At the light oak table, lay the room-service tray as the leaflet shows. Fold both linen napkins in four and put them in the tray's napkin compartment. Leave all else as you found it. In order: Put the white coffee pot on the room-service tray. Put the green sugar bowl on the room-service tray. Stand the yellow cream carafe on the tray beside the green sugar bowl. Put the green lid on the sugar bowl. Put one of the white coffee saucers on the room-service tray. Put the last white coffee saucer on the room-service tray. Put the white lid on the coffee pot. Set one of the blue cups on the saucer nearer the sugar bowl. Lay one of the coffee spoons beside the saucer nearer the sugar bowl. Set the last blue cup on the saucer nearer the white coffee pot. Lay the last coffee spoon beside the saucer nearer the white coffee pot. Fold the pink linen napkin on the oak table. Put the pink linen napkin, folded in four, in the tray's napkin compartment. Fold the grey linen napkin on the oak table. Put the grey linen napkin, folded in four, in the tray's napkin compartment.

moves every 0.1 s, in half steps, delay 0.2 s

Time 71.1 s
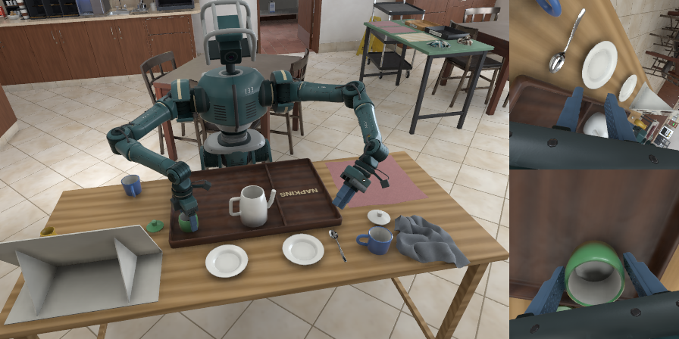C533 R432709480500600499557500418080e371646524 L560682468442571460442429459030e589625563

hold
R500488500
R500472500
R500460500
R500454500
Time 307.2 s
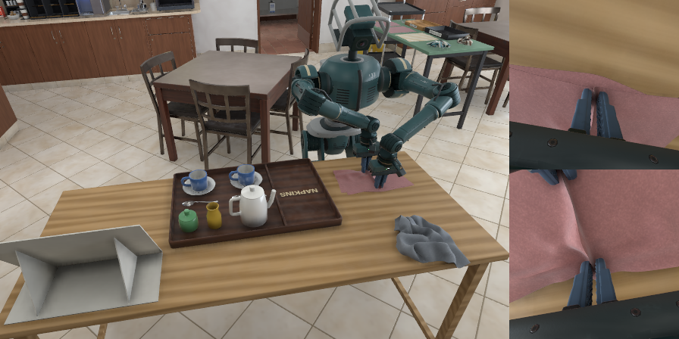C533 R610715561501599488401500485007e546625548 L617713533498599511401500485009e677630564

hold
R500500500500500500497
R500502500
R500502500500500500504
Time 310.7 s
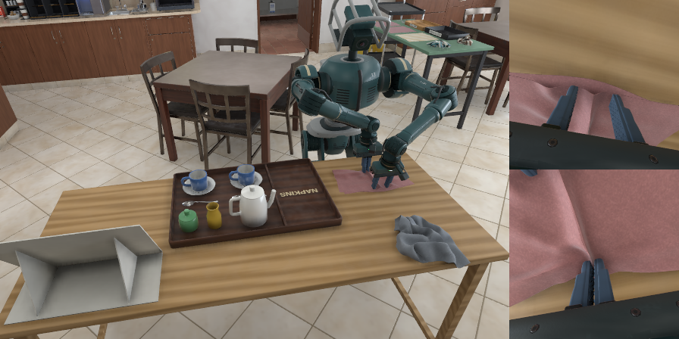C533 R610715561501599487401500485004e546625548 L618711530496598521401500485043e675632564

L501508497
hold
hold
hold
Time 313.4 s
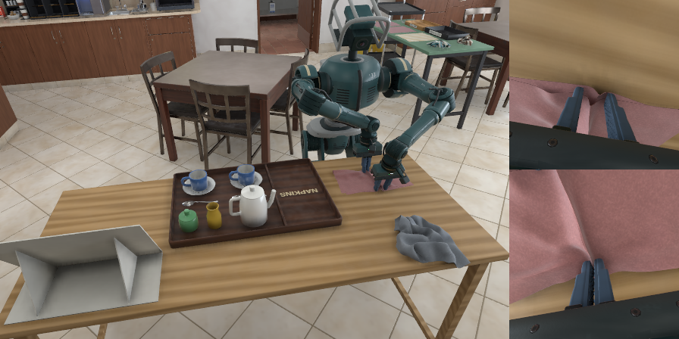C533 R610715561501599487401500485004e546625548 L618713529496597522401500484026e674634563

hold
L501508502501500502497
hold
L501508502500500500497
hold
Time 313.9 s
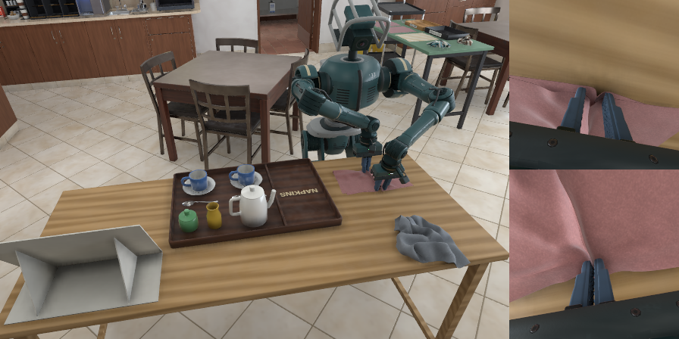C533 R610715561501599487401500485004e546625548 L618713529496597522401500484023e674634563

hold
hold
L501508502502500499497
hold
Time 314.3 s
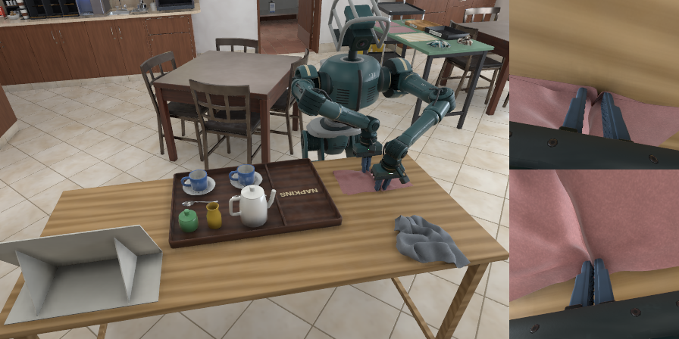C533 R610715561501599487401500485004e546625548 L618713529496598522401500484021e674634563

L500508500501502502497
hold
L501508502500500500500
hold
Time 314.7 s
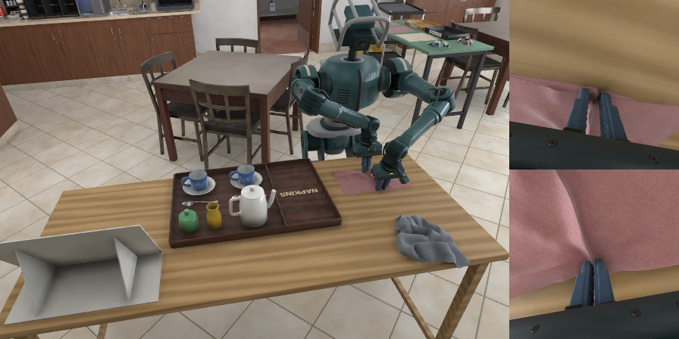C533 R610715561501599487401500485004e546625548 L618713529496597522401499485015e674634563

L500508500500500500497
hold
L501508502500500500497
hold
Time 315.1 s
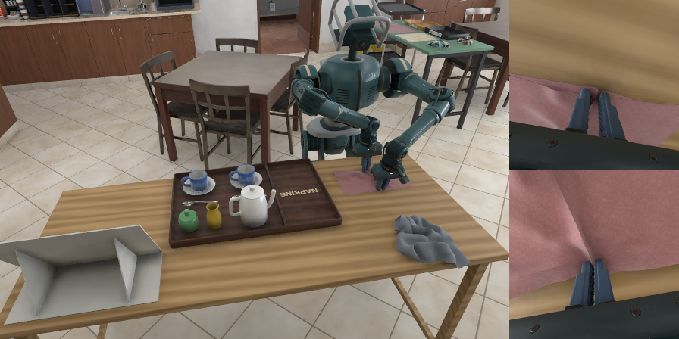C533 R610715561501599487401500485004e546625548 L618713529496598522401499485012e674634563

hold
hold
L501508502502500499497
L501508502502500499507
hold
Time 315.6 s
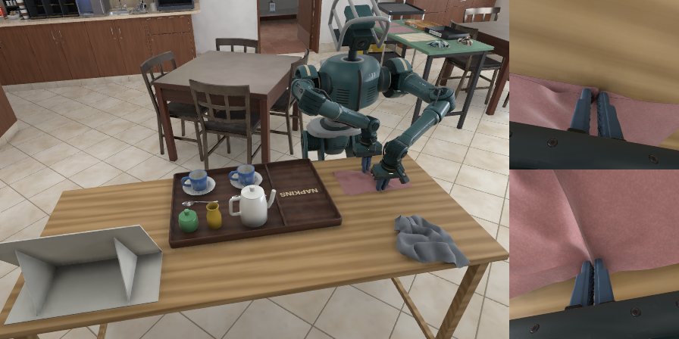C533 R610715561501599487401500485004e546625548 L618713529496598522401499485010e674634563

L500508500500500500497
hold
hold
L503510501
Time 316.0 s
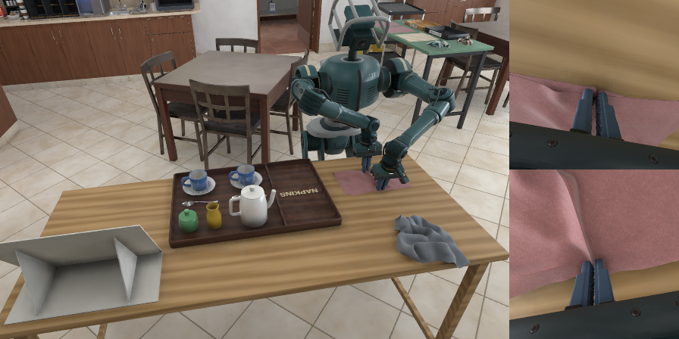C533 R610715561501599487401500485004e546625548 L618713529496597522401499485004e674634563

hold
L503508501
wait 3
R500498500 L503504501
R500492500 L503500501
R500486500 L503490501
R500480500502500499500 L502482499
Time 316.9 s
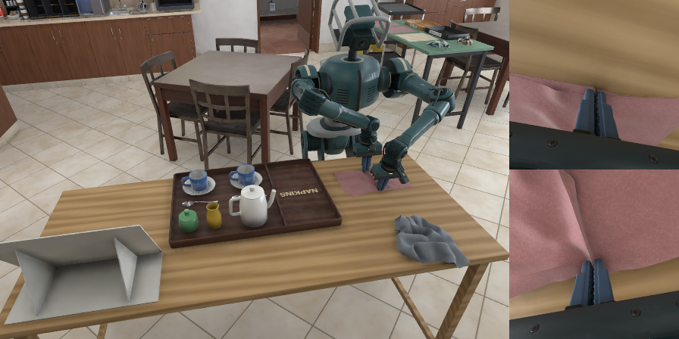C533 R610714561501599487401500485003e546625548 L618713530496597522401499485002e674634563

R499474498 L499476498
R499470498500498500507 L500472500501500497500
R500468500 L500468500
R501464502 L500466500500500500500
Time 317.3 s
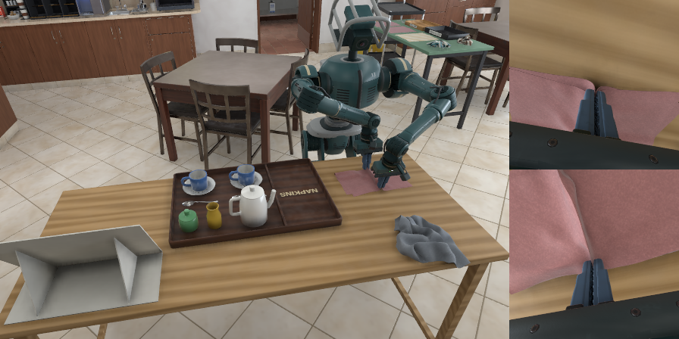C533 R610710561502599488401500485002e544622548 L618709530496597522401500485002e674633563

R500462500 L500462500498500501500
R500460500 L500460500
R500456500500498500500 L500458500497500499500
R500454500 L500454500496498500500
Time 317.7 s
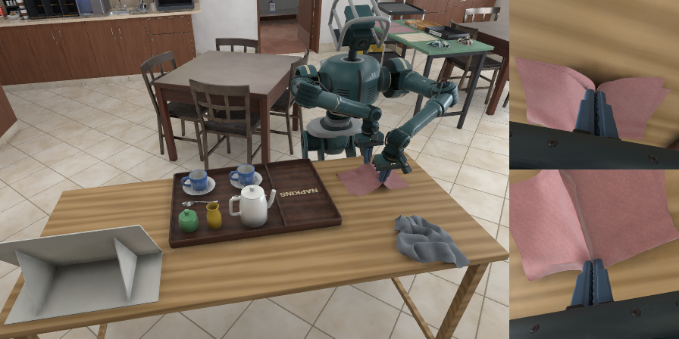C533 R610701561502599488401500485002e542618549 L618701530497598522401500485002e675628564

R500454500 L500452500
R500454500500498500500 L500452500497498499500
R500452500e489472511 L499452498496498500500
R498452501e492470512 L499452498
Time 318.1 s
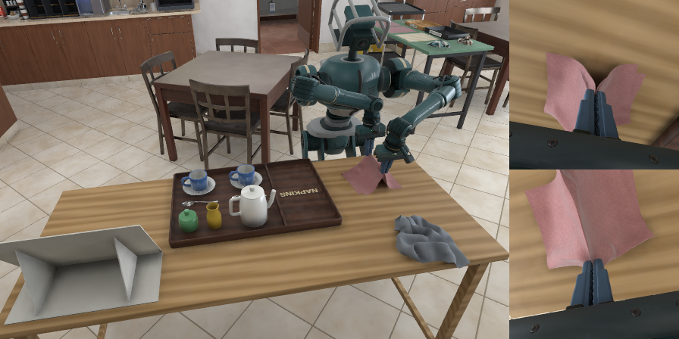C533 R610691561502599488401500484002e540613551 L618691530497598519401500484002e676623565

R499452498500498500500 L501452497497498499500
R500454494 L500454496497498499500
R501454491500498500500 L501454491497498499500
R500454489500498500500 L502454489497498499500
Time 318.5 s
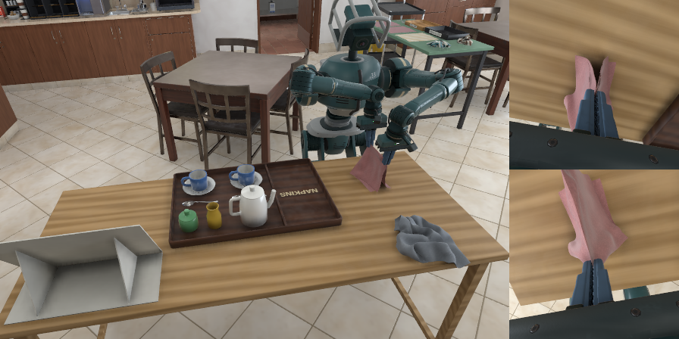C533 R610681560502599488402500482002e537607553 L618680529497599517402501482002e677617567

R500456489501496502500 L502456489497498499500
R500460489 L500462489498498501500
R501470491500498500500 L501470491498498501500
R500478494 L502478493
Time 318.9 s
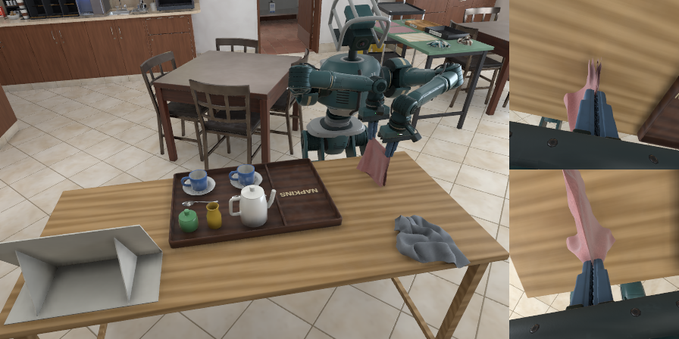C533 R610671558502599488402500480002e535604555 L618671527498599515402501481002e676612568

hold
hold
R500500500 L500500500
hold
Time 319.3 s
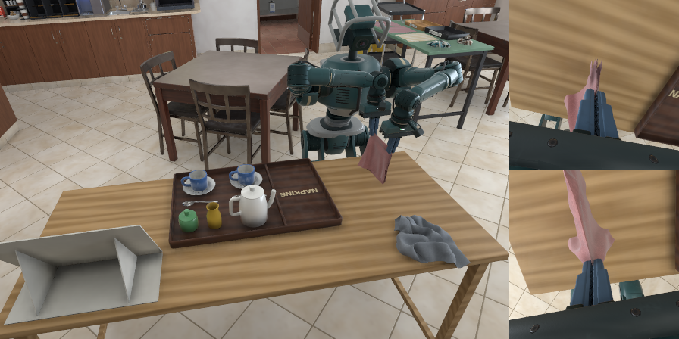C533 R610667557502599488402500480002e534602556 L618667526497599514402500480002e676610568

hold
hold
hold
hold
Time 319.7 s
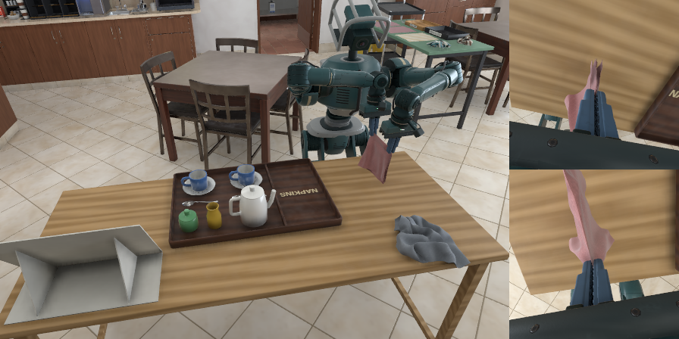C533 R610667557502599488402500480002e534602556 L618667526497599514402500480002e676610568

hold
hold
hold
hold
